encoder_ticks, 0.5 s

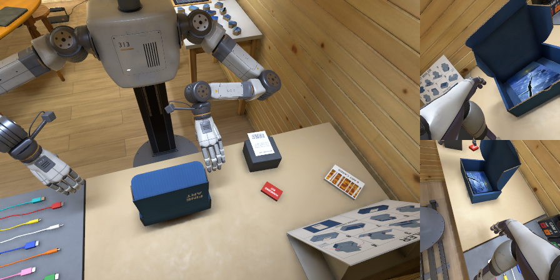R joints 48 73 -44 117 89 -83 2, 420 -314 958, -35 -13 -93, 72 60 -35, 96, tips 15 -12 123, 21 106 124, 4 106 125, -13 107 122, -28 103 103. L joints 45 44 -60 137 23 -98 71, 455 140 926, 10 0 -99, -99 -3 -10, 96, tips 16 29 114, 21 -123 113, 4 -122 114, -13 -126 108, -30 -121 89. Torso joints 687. Base. Camera 919 12 1646, -58 18 -80, 28 96 2
2593,2879,1550,3380,3055,1100,2074,96,15,-12,123,21,106,124,4,106,125,-13,107,122,-28,103,103,2564,2551,1370,3602,2307,933,2857,96,16,29,114,21,-123,113,4,-122,114,-13,-126,108,-30,-121,89,687,0,0,2048

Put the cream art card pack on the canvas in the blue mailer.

2593,2879,1549,3380,3055,1099,2074,96,15,-13,123,21,106,124,4,106,126,-13,107,122,-28,104,103,2571,2713,1517,3464,2556,1041,2744,96,15,35,108,21,-128,108,4,-128,109,-13,-129,106,-30,-124,86,687,0,0,2048
